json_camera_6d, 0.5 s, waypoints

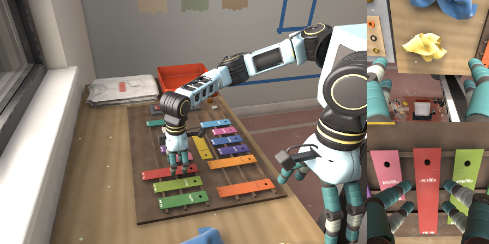R -21 138 874, 1 85 53, 21 52 -83, 44, tips 19 -30 131, 19 30 131, -19 30 131, -19 -30 131. L 220 137 456, 1 84 54, -25 -52 82, 112, tips 19 66 131, 19 -66 131, -19 -66 131, -19 66 131. Base. Camera 1434, -1 -84 -54
{"right": {"position": [-0.021, 0.138, 0.874], "rotation": [0.977, -0.121, 0.173, 0.211, 0.521, -0.827], "gripper": 0.044, "thumb": [0.019, -0.030, 0.131], "index": [0.019, 0.030, 0.131], "middle": [-0.019, 0.030, 0.131], "ring": [-0.019, -0.030, 0.131]}, "left": {"position": [0.220, 0.137, 0.456], "rotation": [-0.969, 0.143, -0.201, -0.247, -0.519, 0.819], "gripper": 0.112, "thumb": [0.019, 0.066, 0.131], "index": [0.019, -0.066, 0.131], "middle": [-0.019, -0.066, 0.131], "ring": [-0.019, 0.066, 0.131]}, "base": [0.000, 0.000, 0.000]}

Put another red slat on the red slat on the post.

{"right": {"position": [-0.022, 0.155, 0.885], "rotation": [0.977, -0.121, 0.173, 0.211, 0.521, -0.827], "gripper": 0.045, "thumb": [0.019, -0.030, 0.131], "index": [0.019, 0.031, 0.131], "middle": [-0.019, 0.031, 0.131], "ring": [-0.019, -0.031, 0.132]}, "left": {"position": [0.220, 0.137, 0.456], "rotation": [-0.969, 0.143, -0.201, -0.247, -0.518, 0.819], "gripper": 0.112, "thumb": [0.019, 0.066, 0.131], "index": [0.019, -0.066, 0.131], "middle": [-0.019, -0.066, 0.131], "ring": [-0.019, 0.066, 0.131]}, "base": [0.000, 0.000, 0.000]}
